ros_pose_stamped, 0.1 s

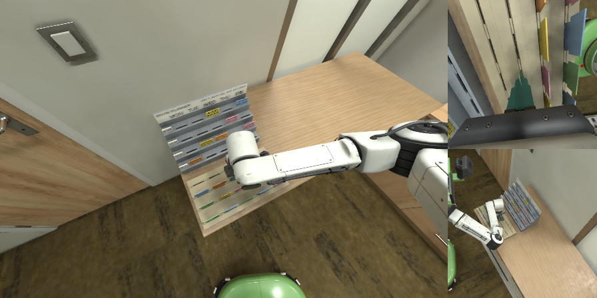R 683 129 37, 0 0 -100, -93 -37 0, 1. Base. Head -4 62. Camera 506 190 596, 47 -4 -88, -8 -100 0
pose: {position: {x: 0.6828, y: 0.1291, z: 0.0369}, orientation: {x: 0.829, y: -0.560, z: 0.001, w: 0.000}}
gripper: {position: 0.0011}
base: {forward: 0.0000, left: 0.0000, turn_left: 0.000}
head: {pan: -0.076, tilt: 1.081}

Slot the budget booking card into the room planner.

pose: {position: {x: 0.6830, y: 0.1291, z: 0.0447}, orientation: {x: 0.829, y: -0.560, z: 0.002, w: 0.000}}
gripper: {position: 0.0000}
base: {forward: -0.0001, left: 0.0000, turn_left: 0.000}
head: {pan: -0.077, tilt: 1.081}
